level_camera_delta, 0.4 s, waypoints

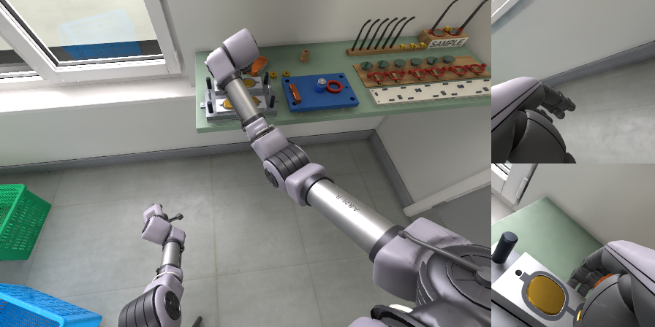R -28 511 616, 4 100 4, -12 -4 99, 50, tips 15 13 124, 23 78 125, 5 78 125, -12 43 56, -28 40 51. L -347 905 242, 0 100 0, 62 0 -78, 96, tips 15 12 123, 26 -105 124, 5 -106 125, -16 -106 122, -40 -102 103. Base. Camera 1384, 0 87 49, 100 0 0

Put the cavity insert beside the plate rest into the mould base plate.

R498500498500499499485t504538490i498482497m500483495r500500500l500500500 L500501500 B500500500
